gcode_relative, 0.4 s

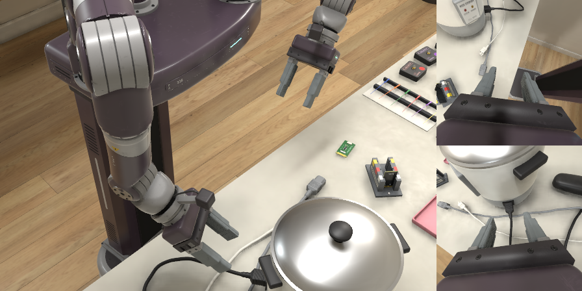R 383 -242 120, 61 33 -72, 47 -88 0, 60. L 276 122 183, 6 -68 -73, -100 -7 -1, 55. Base. Camera 752 -702 976, -45 54 -71, 77 64 0

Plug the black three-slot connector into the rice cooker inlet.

T1 G91 G1 X-16.7 Y-9.0 Z31.3
